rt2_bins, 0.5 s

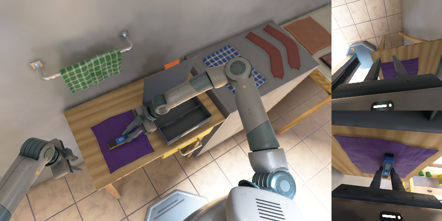R 571 88 36, 3 67 -74, -100 5 0, 28. L 523 328 141, -1 -17 -98, 100 -5 0, 44. Base. Camera 200 199 1054, 35 -31 -89, -51 -85 9

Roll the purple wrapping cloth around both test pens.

0 128 126 135 128 128 128 167 128 129 128 128 128 128 215 128 128 128
